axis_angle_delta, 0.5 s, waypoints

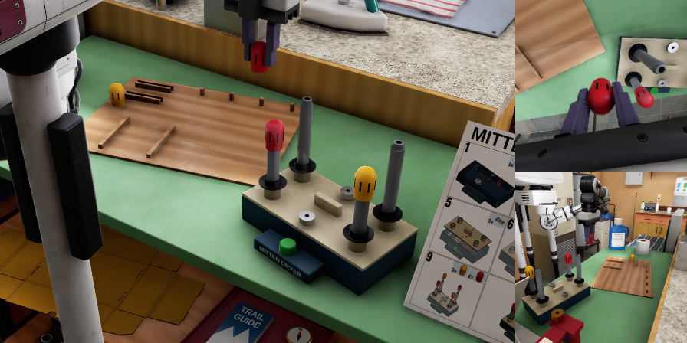R 608 -160 267, 0 1 -100, -7 -100 -1, 30. Base. Camera -363 -627 768, 75 36 -56, 45 -90 2

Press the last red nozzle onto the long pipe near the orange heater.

position: -5.1 -18.8 0.9; rotation: -0.92 0.39 0.04 0.4; gripper: 0.0
base: 0.0 0.0 0.0
